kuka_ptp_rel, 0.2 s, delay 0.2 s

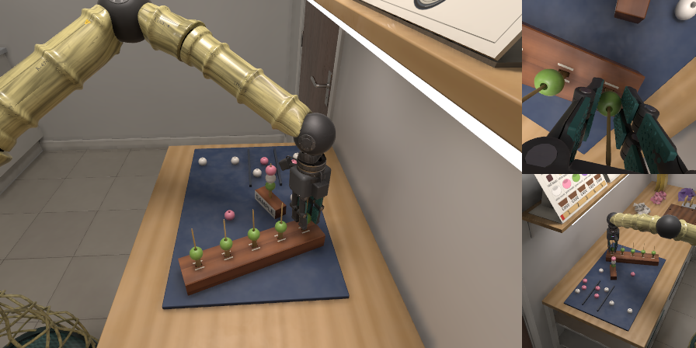R joints 120 19 -74 94 61 -63 31, 428 -866 105, 0 -1 -100, 73 -69 1, 25. Torso joints 610. Base. Camera -141 -918 647, 77 23 -59, 29 -96 0

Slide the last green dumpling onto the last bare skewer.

PTP_REL {A1 0.03, A2 -0.04, A3 -0.01, A4 0.02, A5 -0.02, A6 -0.04, A7 0.05}
GRIP(43.7)
